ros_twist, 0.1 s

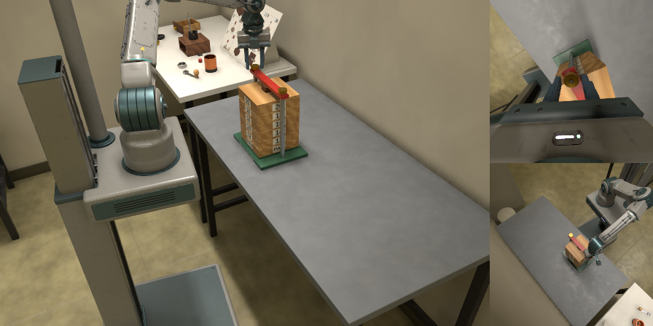R 483 353 291, 0 -1 -100, 97 -24 0, 40. Base. Camera 57 -1076 950, 20 78 -59, 96 -28 -5

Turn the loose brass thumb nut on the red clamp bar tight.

twist: {linear: {x: -0.003, y: -0.003, z: -0.003}, angular: {x: 0.00, y: -0.01, z: 2.02}}
gripper: {position: 0.040}
cmd_vel: {linear: {x: 0.000, y: 0.000}, angular: {z: 0.00}}
